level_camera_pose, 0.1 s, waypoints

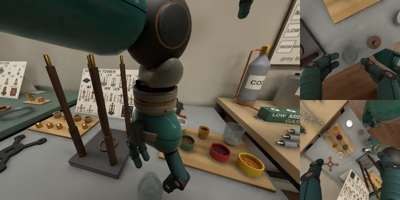R 137 -90 212, 0 100 0, -76 0 -65, 126, tips 0 -75 146, 12 74 147, -12 74 147. L 7 211 132, 0 100 1, 70 1 -71, 52, tips 0 35 146, 12 -34 147, -12 -34 147. Base. Head -41 23. Camera 1074, 0 39 92, 100 0 0
R534477303500600500424500435126t500500500i500500500m500500500 L502553283500600501570501429052t500500500i500500500m500500500 B500500500 E500500

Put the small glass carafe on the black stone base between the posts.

R534477303500600501424500435126 L501556282500600501570500429053 B500500501 E502500
